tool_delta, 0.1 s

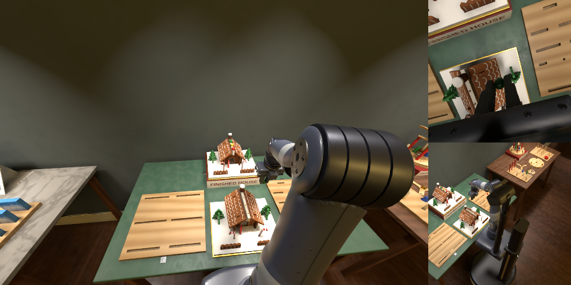R 236 541 440, -1 99 14, 100 0 8, 17. Base. Camera 782, 0 59 81, 100 0 0

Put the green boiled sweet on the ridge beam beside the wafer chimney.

R485443496501500500496 B500500500
